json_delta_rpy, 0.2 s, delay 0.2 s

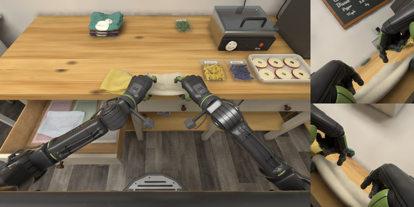R 480 -98 867, 57 29 -77, 68 36 64, 30, tips 15 16 124, 15 78 125, 7 43 74, -10 40 66, -22 39 60. L 482 12 867, 57 -30 -77, -68 35 -64, 30, tips 15 -16 124, 15 -78 125, 6 -44 74, -10 -40 66, -21 -39 59. Base. Head 0 56. Camera 104 0 1326, 55 0 -83, 0 -100 0

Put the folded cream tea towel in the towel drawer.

{"right": {"position": {"x": -2.0, "y": -0.9, "z": -1.6}, "grip": 0.22, "thumb": {"thumb_x": -0.1, "thumb_y": 3.1, "thumb_z": 0.0}, "index": {"index_x": 0.0, "index_y": -2.6, "index_z": 0.0}}, "left": {"position": {"x": -2.1, "y": 1.1, "z": -0.6}, "grip": 0.24, "thumb": {"thumb_x": 0.0, "thumb_y": -2.6, "thumb_z": 0.0}, "index": {"index_x": 0.0, "index_y": 2.1, "index_z": 0.0}}}
